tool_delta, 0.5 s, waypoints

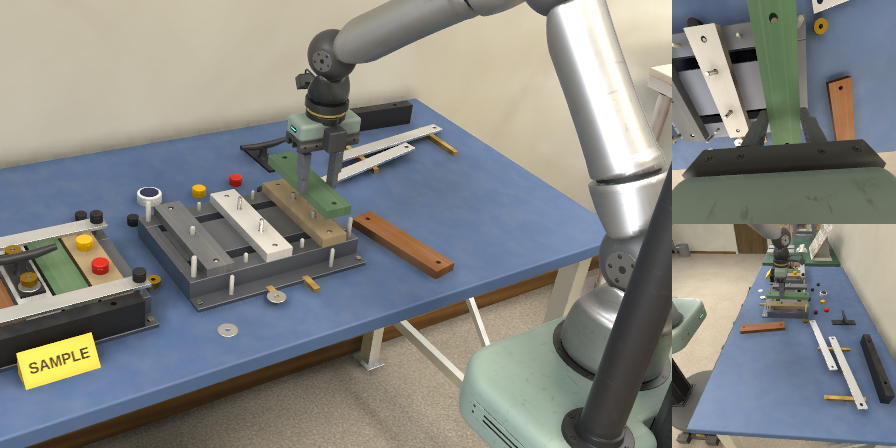R 48 695 1262, 0 100 0, 85 0 52, 46. Base. Camera 1592, 6 52 85, 99 -11 0

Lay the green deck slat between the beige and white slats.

R499446531500500497487
